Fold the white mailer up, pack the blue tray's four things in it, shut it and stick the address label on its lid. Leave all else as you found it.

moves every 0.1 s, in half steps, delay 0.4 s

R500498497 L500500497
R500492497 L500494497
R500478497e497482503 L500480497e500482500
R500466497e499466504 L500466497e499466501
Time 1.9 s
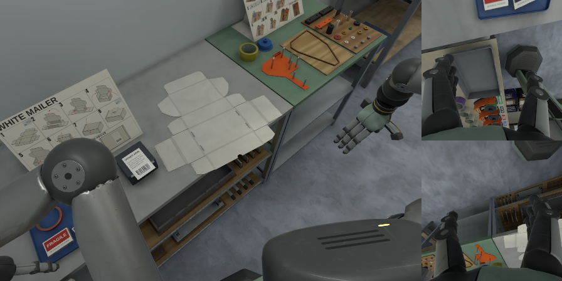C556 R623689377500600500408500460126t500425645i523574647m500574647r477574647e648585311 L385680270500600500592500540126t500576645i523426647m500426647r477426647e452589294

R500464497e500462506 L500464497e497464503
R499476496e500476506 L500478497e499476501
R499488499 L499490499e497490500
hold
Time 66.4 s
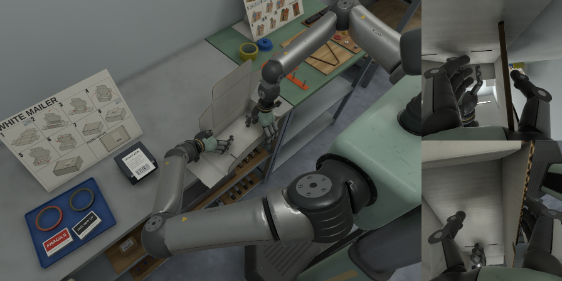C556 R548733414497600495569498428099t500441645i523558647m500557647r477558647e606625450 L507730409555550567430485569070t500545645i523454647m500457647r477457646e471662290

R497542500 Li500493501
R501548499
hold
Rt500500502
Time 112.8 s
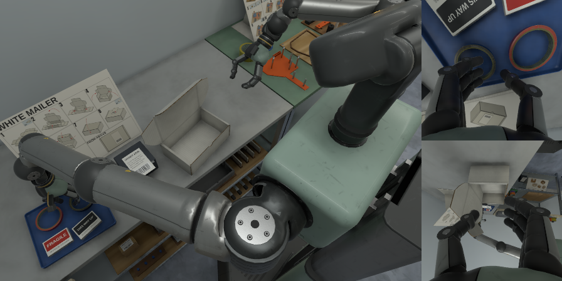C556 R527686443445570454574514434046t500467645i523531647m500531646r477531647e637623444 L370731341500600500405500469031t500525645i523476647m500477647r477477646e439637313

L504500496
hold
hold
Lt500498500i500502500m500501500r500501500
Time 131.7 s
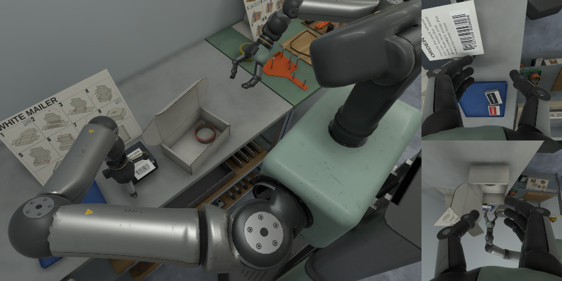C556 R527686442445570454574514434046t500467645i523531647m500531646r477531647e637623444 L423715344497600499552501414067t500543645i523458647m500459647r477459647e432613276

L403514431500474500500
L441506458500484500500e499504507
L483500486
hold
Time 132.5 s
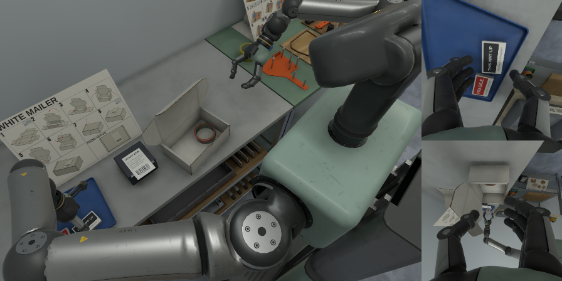C556 R527686442445570454574514434046t500467645i523531647m500531646r477531647e637623444 L388720320500600500575500434067t500543645i523458647m500459647r477459647e432617269

hold
L501498501
hold
hold
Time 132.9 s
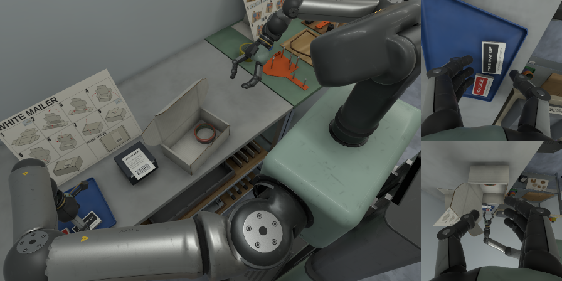C556 R527686442445570454574514434046t500467645i523531647m500531646r477531647e637623444 L388720320500600500575500434067t500543645i523458647m500459647r477459647e432617269

hold
L504528501
L504554504e496538518
L503556503e497544517
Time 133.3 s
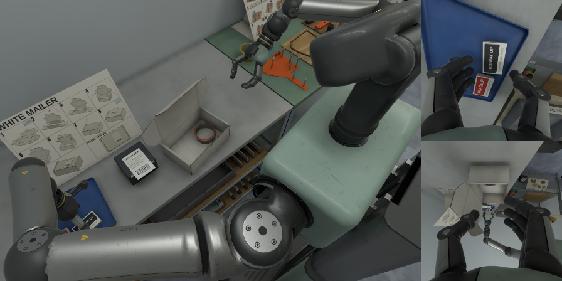C556 R527686442445570454574514434046t500467645i523531647m500531646r477531647e637623444 L388720321500600500575500434067t500543645i523458647m500459647r477459647e432617269

L501546501e499532516
L503538497
L503528497
L501514499
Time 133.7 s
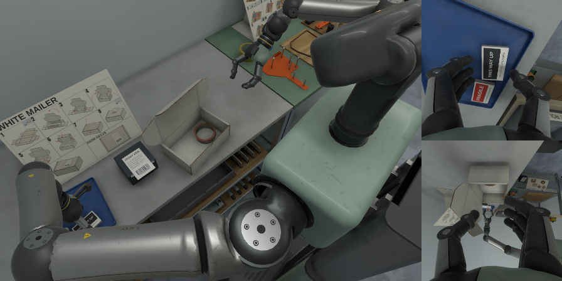C556 R527686443445570454574514434046t500467645i523531647m500531646r477531647e637623444 L389729322500600500575500434067t500543645i523458647m500459647r477459647e432623272

hold
hold
hold
Lt500497500i500503500m500503500r500503500
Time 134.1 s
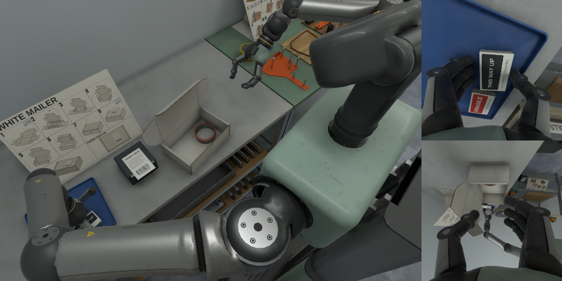C556 R527686442445570454574514434046t500467645i523531647m500531646r477531647e637623444 L389735322499600500575501434067t500543645i523459647m500459647r477459647e432626273

Lt500495500i500505500m500505500r500505500
hold
Li500505500m500505500r500505500
Lt500495500i500505500m500505500r500505500
Lt500495500i500505500m500505500r500505500
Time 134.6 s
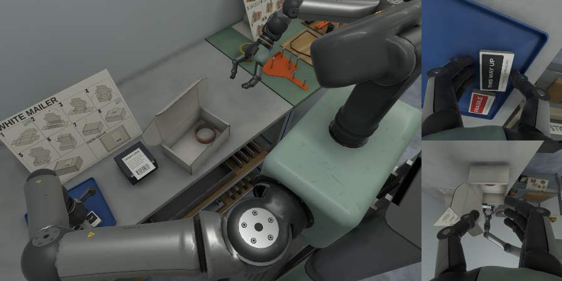C556 R527686442445570454574514434046t500467645i523531647m500531646r477531647e637623444 L389735322499600500575501434065t500543645i523460646m500460647r477460647e432626273

Li500505500m500505500r500505500
Lt500495500i500505500m500505500r500505500
Lt500495500i500505500m500505500r500505500
Lt500499500i500505500m500505500r500505500
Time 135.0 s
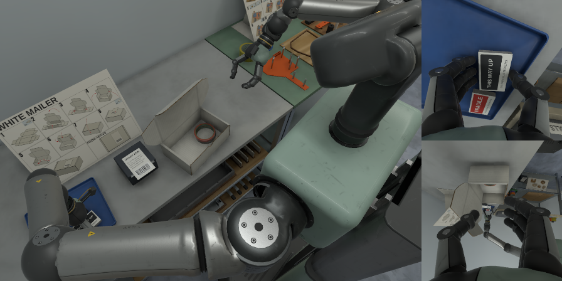C556 R527686442445570454574514434046t500467645i523531647m500531646r477531647e637623444 L389735322499600500575501434057t500540645i523464646m500465647r477465647e432626273

Li500500501m500501500r500501500
Lt500494499i500502500m500502500r500502500
Lt500488498i500504499m500504499r500504499
Lt500484497i500506499m500506499r500506499
L503484497t500486497
L503446497t500486498i500507499m500508499r500508499
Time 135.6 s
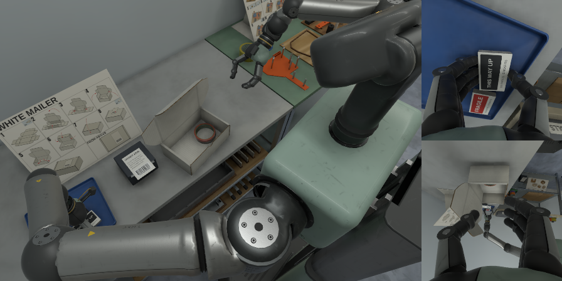C556 R527686443445570454574514434046t500467645i523531647m500531646r477531647e637623444 L389735322499600500575501434053t500539645i523468647m500469647r477469647e432626273

L507412501i500508499
L520402509500502500500e503452483
L544416527500508500500e503458494
L573442548500516500500e503468503
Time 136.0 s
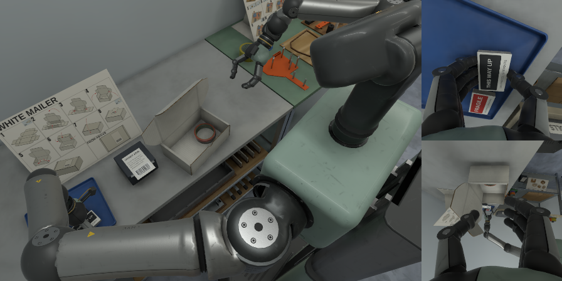C556 R527686443445570454574514434046t500467645i523531647m500531646r477531647e637623444 L389732322500600500575500434050t500536645i523468647m500468647r477469647e432624271

Re496502504 L595470561499522501500
L603484567500522503500
L607492568501522501500
L610496568500524500500
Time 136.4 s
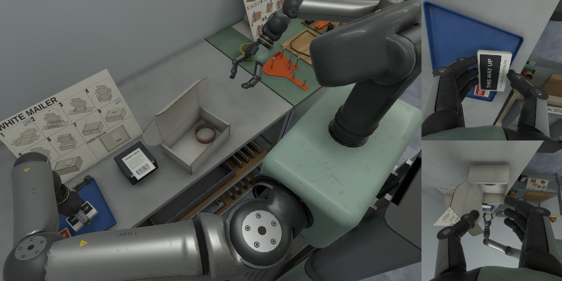C556 R527686442445570454574514434046t500467645i523531647m500531646r477531647e637623444 L395714326499600501572501431050t500537645i523469647m500469647r477469647e433615267

L609494569501524501500
L609494569501524501500
L606494567501522501500e504490575
L607494568501522501500e510486586
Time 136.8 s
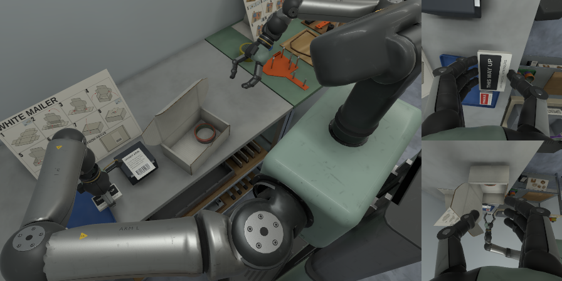C556 R527686443445570454574514434046t500467645i523531647m500531646r477531647e637623444 L417711341497600501559502420050t500537645i523469647m500469647r477469647e432613275

L606494567501524501500
L605494568501524501500e525478602
L600496569501522501500e535476609
L596494579501524501500e542486610
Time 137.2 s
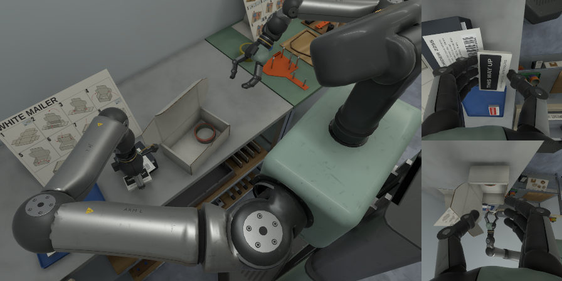C556 R527686443445570454574514434046t500467645i523531647m500531646r477531647e637623444 L441710357495600502544504410050t500537645i523469647m500469647r477469647e433611291

L579498591501524501500e547496603
L554502602503524503500
L534524588501520501500
L518560558501512501500
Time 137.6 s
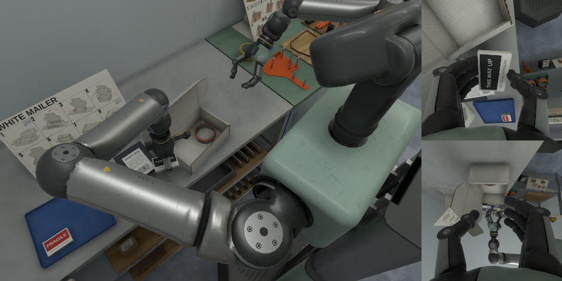C556 R527686443445570454574514434046t500467645i523531647m500531646r477531647e637623444 L464709373494600503527505404050t500537645i523469647m500469647r477469647e440607314

L506588525501506501500
L500594506
L499580496
L497558494
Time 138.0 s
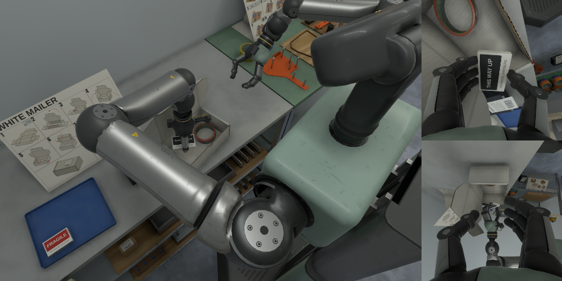C556 R527686443445570454574514434046t500467645i523531647m500531646r477531647e637623444 L475713394493600505511505401050t500537645i523469647m500469647r477469647e450612332

L499534496
L500514497
hold
hold
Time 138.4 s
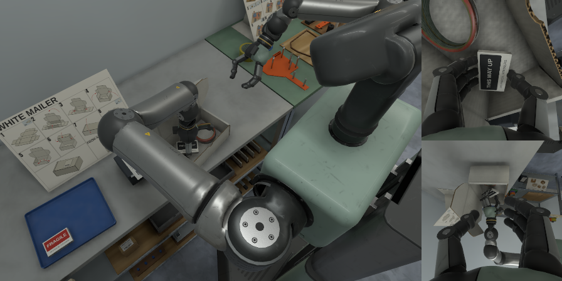C556 R527686443445570454574514434046t500467645i523531647m500531646r477531647e637623444 L475732396493600505510505401050t500537645i523469647m500469647r477469647e451624335

L500500497t500489498i500505499m500506499r500506499
L500498497t500496500i500502500m500502500r500502500
Lt500501500i500499500m500499500r500499500
L501496496
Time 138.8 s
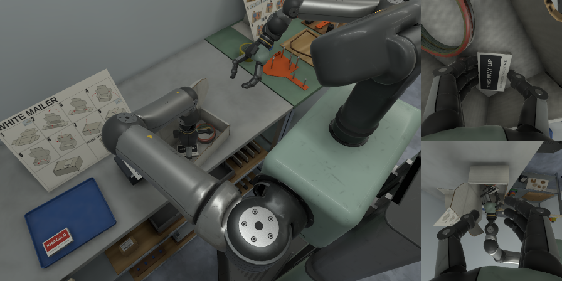C556 R527686443445570454574514434046t500467645i523531647m500531646r477531647e637623444 L475735396493600505510505401050t500537645i523468647m500469647r477469647e452625336

L501494496t500501500i500499500m500499500r500499500
L500486497t500501500i500499500m500499500r500499500
L500448497t500503500i500497500m500497500r500497500
L499408496t500507500i500492500m500492500r500492500
L496390490t500506500i500492500m500492500r500491500
L493400473499496499500t500503500e484434467
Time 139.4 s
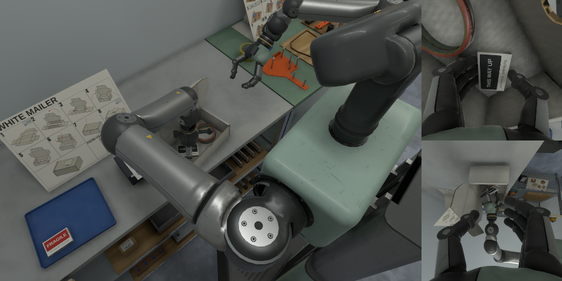C556 R527686443445570454574514434046t500467645i523531647m500531646r477531647e637623444 L475734396493600505510506401054t500539645i523467647m500467647r477468647e451624335

L476432436499492499500
L456470400499488499500t500499500
L444496387499486496500
L431502388499484496500e453500391
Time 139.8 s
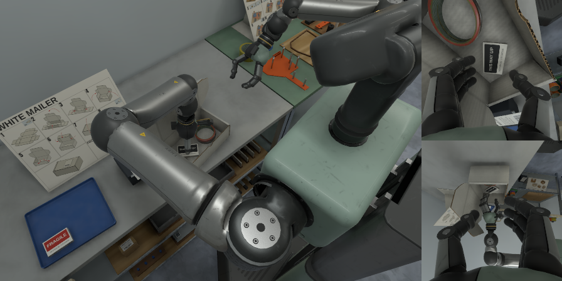C556 R527686443445570454574514434046t500467645i523531647m500531646r477531647e637623444 L475715395493600506510506401066t500544645i523460647m500460647r477460647e448612330

L418506404499486499500e465500397
L407508415499486499500e473504400
L403510425497486497500
L394510428497486497500
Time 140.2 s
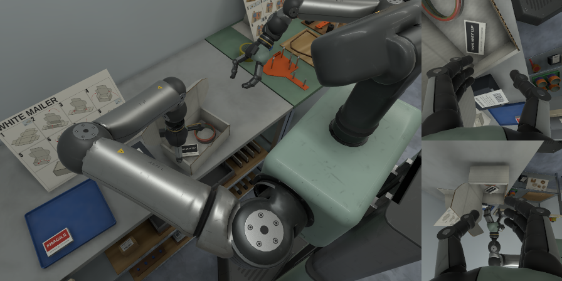C556 R527686442445570454574514434046t500467645i523531647m500531646r477531647e637623444 L465709374494600505519506402067t500544645i523459647m500459647r477458647e437609307

L391510431499486499500
L391512431500484500500e497510432
L393512429499484499500e500506441
L394510431499486499500e501510453
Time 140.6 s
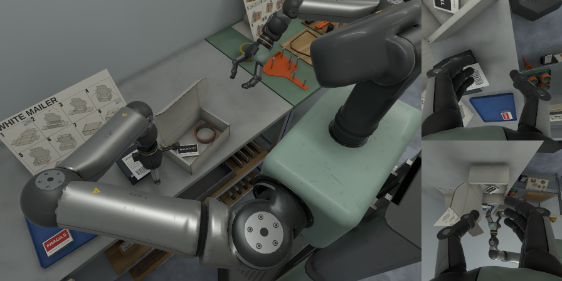C556 R527686443445570454574514434046t500467645i523531647m500531646r477531647e637623444 L444711356495600503530504405067t500544645i523459647m500459647r477458647e432611285

L393510432499486499500e501512465
L394512431499486499500e501510476
L395510432500486500500e501508484
L391510431500486500500e500508497
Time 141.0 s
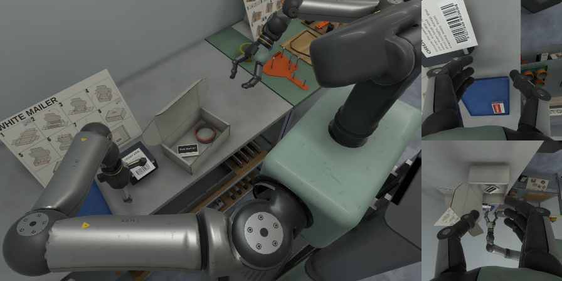C556 R527686442445570454574514434046t500467645i523531647m500531646r477531647e637623444 L420714340497600502541503409067t500544645i523459647m500459647r477458647e432613271

L391508431499486501500
L397508433497488500500
L401508438499488499500
L408510442500488500500
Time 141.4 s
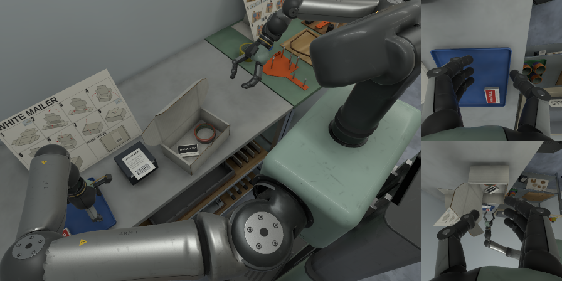C556 R527686442445570454574514434046t500467645i523531647m500531646r477531647e637623444 L396717325499600501551502414067t500544645i523459647m500459647r477458647e433615267

L434506456499490501500
L473500482
hold
L504496499
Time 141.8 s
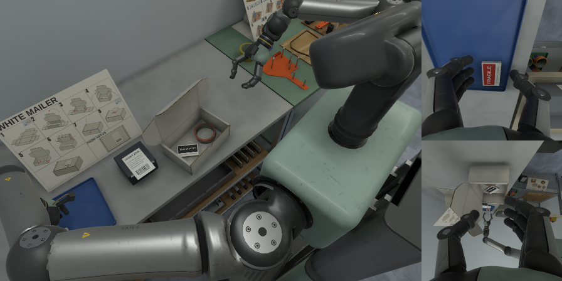C556 R527686442445570454574514434046t500467645i523531647m500531646r477531647e637623444 L373719311501600500559500419067t500544645i523459647m500459647r477458647e432620275

hold
L503516500
L506546500
L507558499
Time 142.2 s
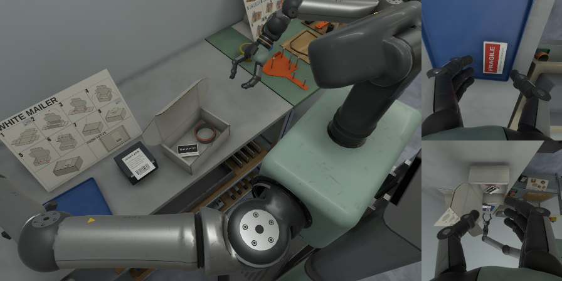C556 R527686442445570454574514434046t500467645i523531647m500531646r477531647e637623444 L367720307500600500561500421067t500544645i523459647m500459647r477458647e431621278

L504550499
L503538497
L504532499
L504520499
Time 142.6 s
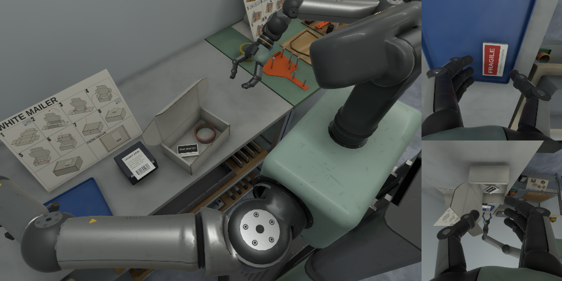C556 R527686442445570454574514434046t500467645i523531647m500531646r477531647e637623444 L368726307500600500561500421067t500543645i523459647m500459647r477458647e431626279

L503506500
hold
Lr500500499
hold
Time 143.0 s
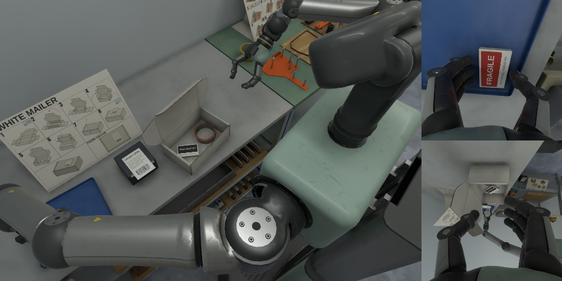C556 R527686442445570454574514434046t500467645i523531647m500531646r477531647e637623444 L368735307500600500561500421067t500543645i523459647m500459647r477458647e432631281

Lt500496500i500504500m500504500r500504500
Lt500495500i500505500m500505500r500505500
Li500505500r500505500
Lt500495500i500505500m500505500r500505500
Lt500495500i500505500m500505500r500505500
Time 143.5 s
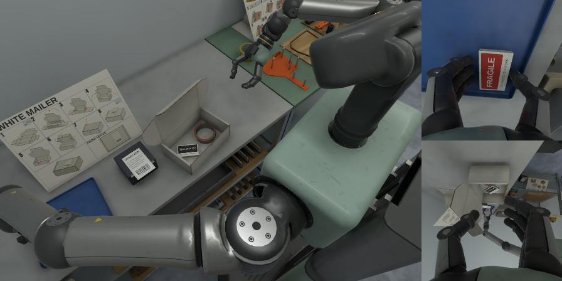C556 R527686442445570454574514434046t500467645i523531647m500531646r477531647e637623444 L368735307500600500561500421067t500543645i523459647m500459647r477459646e432631281

Lt500495500i500505500m500505500r500505500
Lt500495500i500505500m500505500r500505500
Lt500500499i500505500m500505500r500501500
Li500500499m500505500r500499500
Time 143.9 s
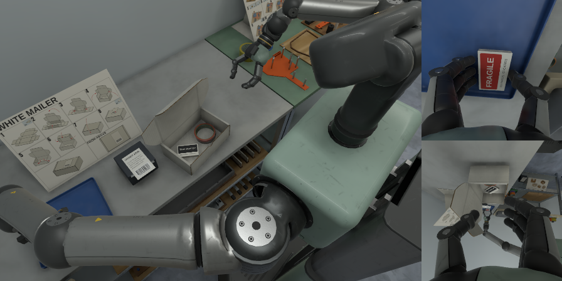C556 R527686442445570454574514434046t500467645i523531647m500531646r477531647e637623444 L368735307500600500561500421058t500539645i523463647m500463647r477465647e432631281

Lt500495499i500501500m500501500r500502500
Lt500488498i500503499m500503499r500505499
Lt500484497i500507499m500506499r500508499
L503476497
L503436497i500508499m500508499
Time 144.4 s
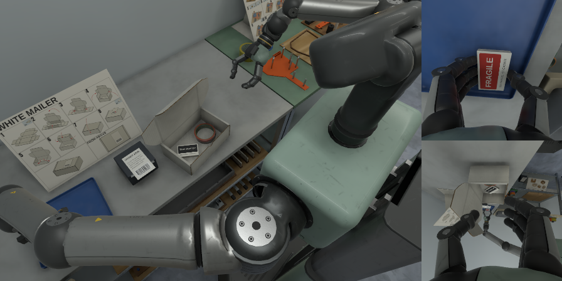C556 R527686442445570454574514434046t500467645i523531647m500531646r477531647e637623444 L368735307500600500561500421053t500538645i523467646m500467647r477467647e432631281

L510406504500502500500
L527400513
L555420530500506500500
L585452551501510501500
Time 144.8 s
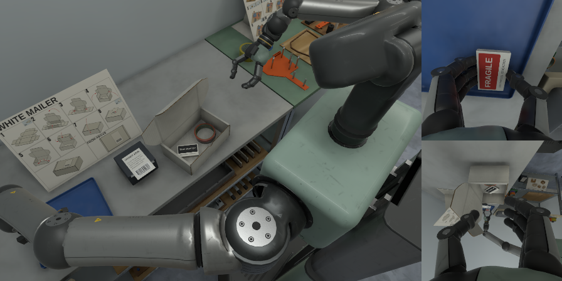C556 R527686442445570454574514434046t500467645i523531647m500531646r477531647e637623444 L368732307500600500561500421050t500535645i523467646m500467647r477467647e431627278

L603478564501514501500e506478469
L610490568501514501500
L613494568500514500500
L614494569500514500500
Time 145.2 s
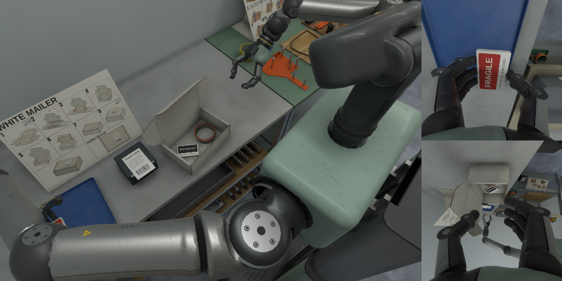C556 R527686442445570454574514434046t500467645i523531647m500531646r477531647e637623444 L376713312499600500558501419050t500535645i523467646m500467647r477467647e433617267

L614494569503514500500e497494525
L612496567503514500500e496494535
L612494567501514501500e496494552
L612494567500514500500e496494561
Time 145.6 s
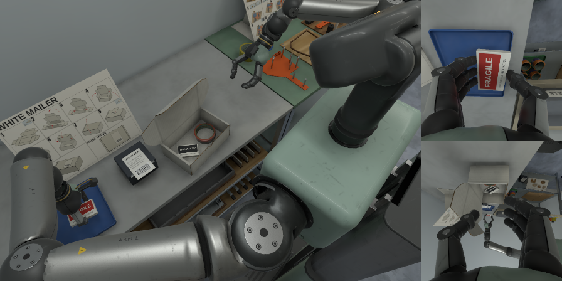C556 R527686442445570454574514434046t500467645i523531647m500531646r477531647e637623444 L400711328497600500549502413050t500535645i523467646m500467647r477467647e433615266

L613494568500516500500e498494575
L612496567501514501500e501494581
L610496568503514500500e506496585
L610494568503514500500e514486596
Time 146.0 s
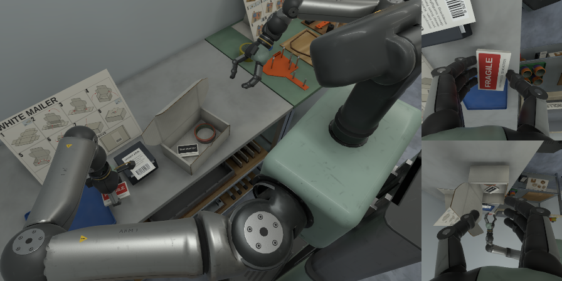C556 R527686442445570454574514434046t500467645i523531647m500531646r477531647e637623444 L424710343495600502539503408050t500535645i523467646m500467647r477467647e432613275

L606494575501516501500e527476615
L596496585501516501500e535480617
L580498598501514501500e542492616
L565498608501514501500e551500613
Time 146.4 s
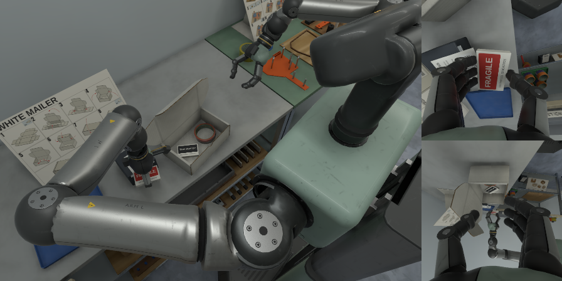C556 R527686443445570454574514434046t500467645i523531647m500531646r477531647e637623444 L449709359495600503529504404050t500535645i523467646m500467647r477467647e434611294

L549514600501514501500
L538542586501512501500
L520566551
L506584517503502500500
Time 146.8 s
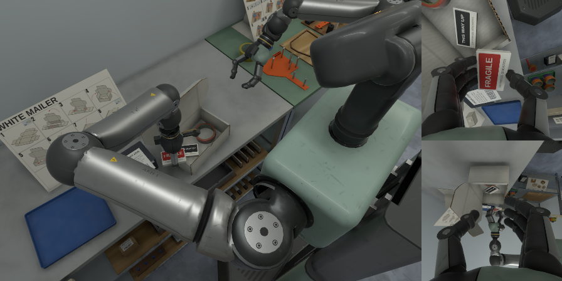C556 R527686443445570454574514434046t500467645i523531647m500531646r477531647e637623444 L468709379493600504518505402050t500535645i523467646m500467647r477467647e443608320

L499578499503502500500
L497560494
L499534496
L501512496
